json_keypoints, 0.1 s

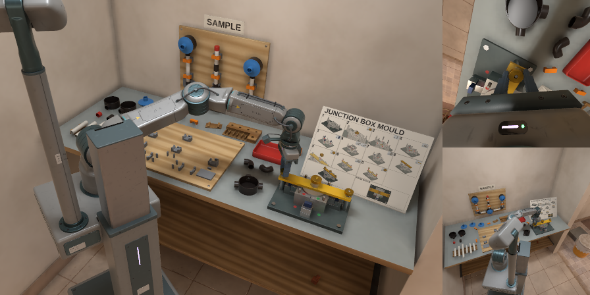R -252 -593 959, 0 1 -100, 89 -46 0, 31. Base. Camera -1020 278 1868, 65 -48 -58, -57 -82 4
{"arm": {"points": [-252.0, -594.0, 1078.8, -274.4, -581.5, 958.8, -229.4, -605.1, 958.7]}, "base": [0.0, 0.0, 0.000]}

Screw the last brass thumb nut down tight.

{"arm": {"points": [-251.2, -594.3, 1079.7, -260.6, -588.6, 959.8, -243.3, -598.5, 959.7]}}
